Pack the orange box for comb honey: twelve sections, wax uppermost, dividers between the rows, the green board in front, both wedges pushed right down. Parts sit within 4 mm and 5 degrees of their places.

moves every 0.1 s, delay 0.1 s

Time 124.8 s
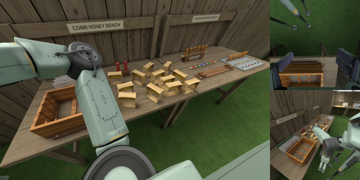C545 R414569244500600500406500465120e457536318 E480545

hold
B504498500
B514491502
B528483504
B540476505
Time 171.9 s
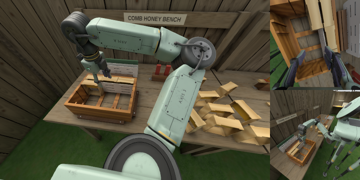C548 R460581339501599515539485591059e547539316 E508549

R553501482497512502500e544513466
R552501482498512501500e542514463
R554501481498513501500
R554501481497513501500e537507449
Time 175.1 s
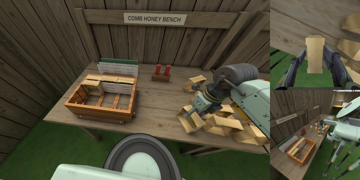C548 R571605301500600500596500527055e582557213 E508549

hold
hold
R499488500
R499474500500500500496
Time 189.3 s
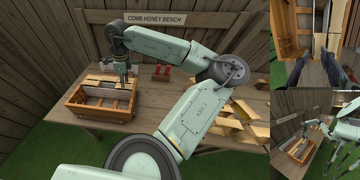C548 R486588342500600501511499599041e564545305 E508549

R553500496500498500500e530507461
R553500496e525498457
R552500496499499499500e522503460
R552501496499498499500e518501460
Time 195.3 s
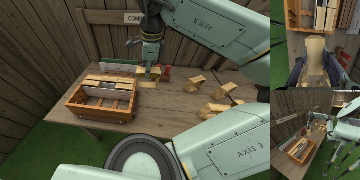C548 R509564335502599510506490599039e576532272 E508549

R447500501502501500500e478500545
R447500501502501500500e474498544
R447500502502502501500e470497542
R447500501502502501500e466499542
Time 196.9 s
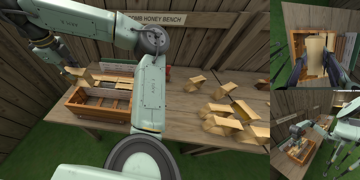C548 R425567337503598519514481597039e511532326 E508549

R501505500
R501502501500500500500
R500500500
hold
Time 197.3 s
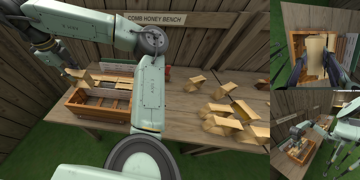C548 R425569337502598520514480597039e511533327 E508549

hold
hold
R500512500
R499525500
R499535500
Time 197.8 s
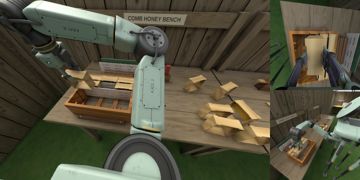C548 R425573337502598520513480597039e511534327 E508549

R500540500
R500543500
R500544500
R499539501
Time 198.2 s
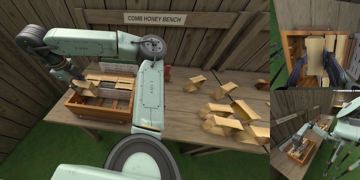C548 R425590337503598520514480597039e512540330 E508549

R498530503
R498520503
R499512502
R499506500
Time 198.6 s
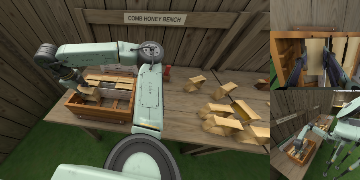C548 R424602338503598519514480597039e513546332 E508549

hold
hold
R500500500500500500500
R500500500500500500510
R500500500500500500508
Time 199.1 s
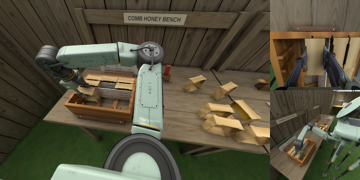C548 R424603338503598520514480597039e512547333 E508549

hold
hold
R500498500
R500488500
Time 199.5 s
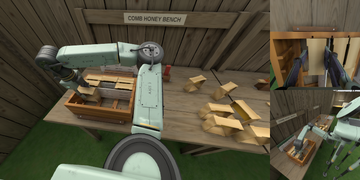C548 R424603338503598520514480597047e512547333 E508549

R500476500
R500462501e498487495
R503455501
R520463503499499499500
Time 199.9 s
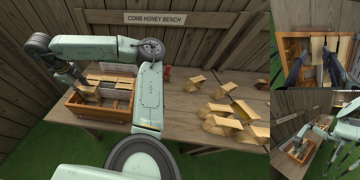C548 R424590338502598520514480597047e512543331 E508549

R539477506499497499512
R550490508498496500500
R553497508498496499500
R552501508498496499500
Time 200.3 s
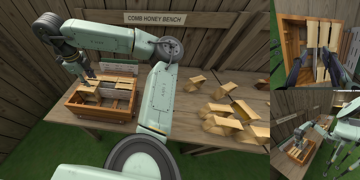C548 R441581340502598518509482598047e525541327 E508549

R553501508498496499500e546517486
R554501509498497499500e546509479
R554501509498496499500e545501472
R552500508498496499500e541504472
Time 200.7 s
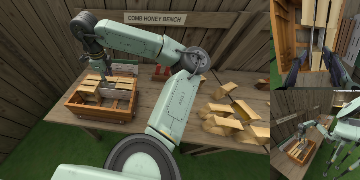C548 R464582344501599516504484599055e546546320 E508549

R553500508498496499500e538503469
R554500509498496499500e536499465
R554500508498496499500e532502466
R553500508498497499500e528498464
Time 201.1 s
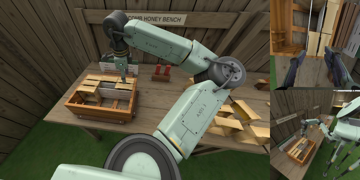C548 R487582348501599513497487599059e564547306 E508549

R554500509498497499500e525500465
R554500508498496499500e521504470
R554500508498496499500e518499468
R553500509499496499500e515498470
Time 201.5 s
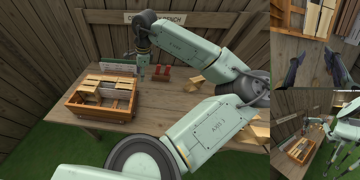C548 R510582351501600510491490599059e575548291 E508549

R553500508499496499500e513503475
R553500508498496499500e510497475
R552500509498496499500e507495478
R552500509499496499500
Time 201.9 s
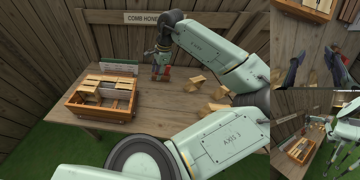C548 R533582355501600507485493599059e581548279 E508549

R552500508499496500500
R554500508498496500500
R553500508498496499500e500492491
R553500508499496499500e498488494
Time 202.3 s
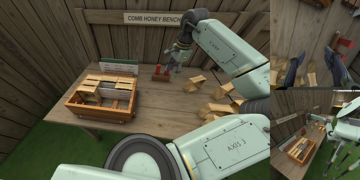C548 R554582358500600505480495598059e583550274 E508549

R551499508499496499500
R553500509499496499500
R554501510499496499500
R553501509499496499500
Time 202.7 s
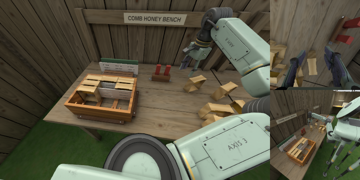C548 R580582361500600503474497596059e583548273 E508549

R551501509498496499500
R545508508498497499500
R538515507499497499500
R523521505
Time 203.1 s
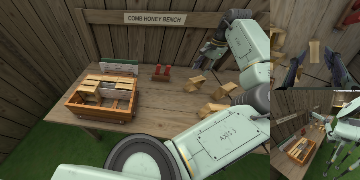C548 R601584365499600500469500595059e581550280 E508549

R511523503
R502519502
R500512501
hold
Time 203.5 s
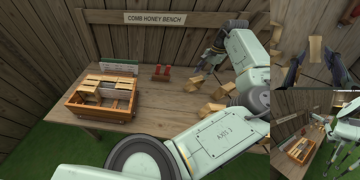C548 R605592366500600500467500595059e582554282 E508549

hold
R499500501
hold
hold
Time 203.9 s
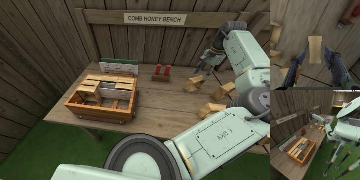C548 R605593366500600500468500595059e582555281 E508549

hold
R500510500
R499521500
R500527500
R500525500500499500477
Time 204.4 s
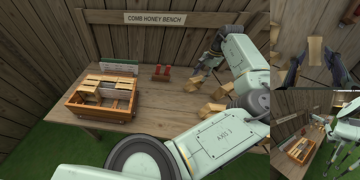C548 R605596366500600500467500595059e583557281 E508549

R500517500
R500508500
R500502500
hold
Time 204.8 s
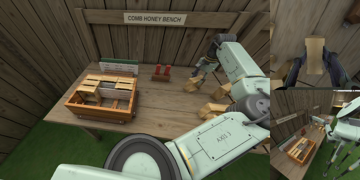C548 R605605366500600500467500594043e584560279 E508549

hold
R500489500
R500475500500500500496
R497460499
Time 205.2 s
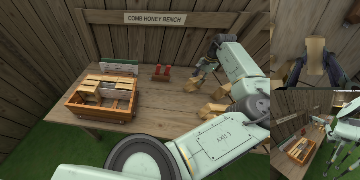C548 R605604366500600500467500594039e584560279 E508549

R494452499500501500500
R489450497501502500500
R482450495501502500500
R474455492501503500500
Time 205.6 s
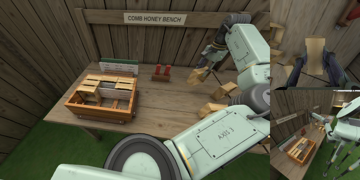C548 R602584365500600501468499595039e581550281 E508549

R467462491501503500500
R460471488501504500500
R455479486501505501500
R451487486502505501500
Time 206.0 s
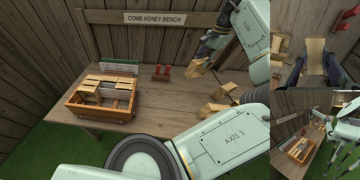C548 R589568361501600503473498596039e579541277 E508549

R449494486502506501500
R449498485502506501500
R449500485502505501500
R448501485502505501500
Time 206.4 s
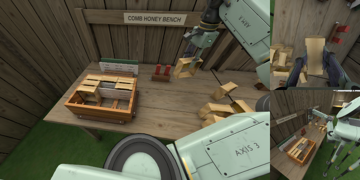C548 R567564355502600506481494598039e580538269 E508549

R447501485502506501500
R447500485502506501500
R449500486502505502500
R448501485502505502500e498500507
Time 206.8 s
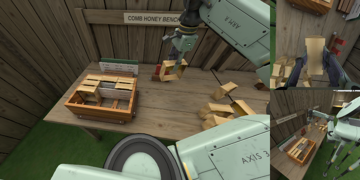C548 R545564349503600509489491599039e579534266 E508549

R449501485502506501500e497500511
R448501485502506501500e494494512
R447500485502505501500e493497519
R447499486503505501500e491498523
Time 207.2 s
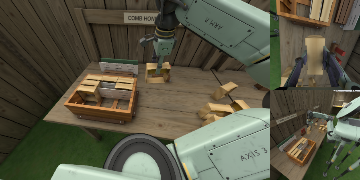C548 R525564343503599512496488599039e577532269 E508549

R449500486502505502500e489500528
R449500485502505502500e485496529
R448501486502506501500e482496533
R451502487502505501500e479499537
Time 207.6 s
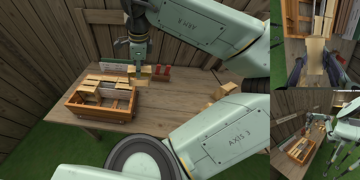C548 R500564335503599516505484599039e572531281 E508549

R454503487502504501500e478500536
R464506490502504501500e481502530
R475509493501503501500e486506524
R486510496e493508516
